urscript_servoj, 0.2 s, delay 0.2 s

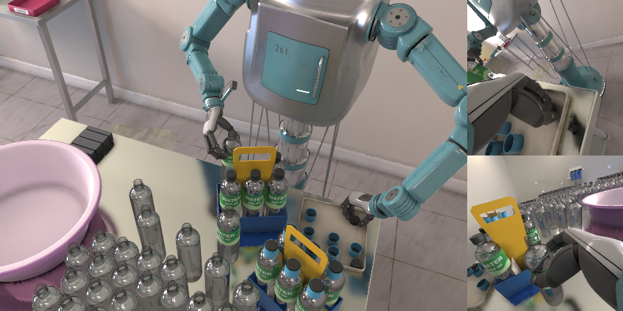R joints -1 40 -37 126 14 -35 84, 364 -67 151, 11 81 -57, 99 -14 -1, 51, tips 15 14 124, 21 80 125, 4 80 125. L joints 55 64 -95 85 120 -57 -113, 302 338 19, 0 0 -100, 39 92 0, 22, tips 15 -27 124, 21 -65 126, 4 -64 126. Torso joints 443. Base. Camera 1123 385 1003, -61 -36 -71, -52 85 2
servoj([-0.0183, 0.6910, -0.6439, 2.1942, 0.2433, -0.6032, 1.4619]) # right
rq_move(118) # right
set_thumb([0.015, 0.014, 0.124]) # right
set_index([0.021, 0.080, 0.125]) # right
set_middle([0.004, 0.080, 0.125]) # right
servoj([0.9675, 1.1222, -1.6661, 1.4872, 2.0923, -1.0002, -1.9805]) # left
rq_move(196) # left
set_thumb([0.015, -0.027, 0.124]) # left
set_index([0.021, -0.065, 0.126]) # left
set_middle([0.004, -0.064, 0.126]) # left
set_torso([0.443])
set_base([0.000, 0.000, 0.0000])

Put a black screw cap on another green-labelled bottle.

servoj([-0.0186, 0.6925, -0.6429, 2.1971, 0.2437, -0.6046, 1.4629]) # right
rq_move(158) # right
set_thumb([0.018, 0.037, 0.120]) # right
set_index([0.021, 0.065, 0.123]) # right
set_middle([0.004, 0.072, 0.123]) # right
servoj([0.9735, 1.1307, -1.6645, 1.5000, 2.0888, -1.0043, -1.9718]) # left
rq_move(239) # left
set_thumb([0.016, -0.043, 0.120]) # left
set_index([0.021, -0.055, 0.122]) # left
set_middle([0.004, -0.060, 0.123]) # left
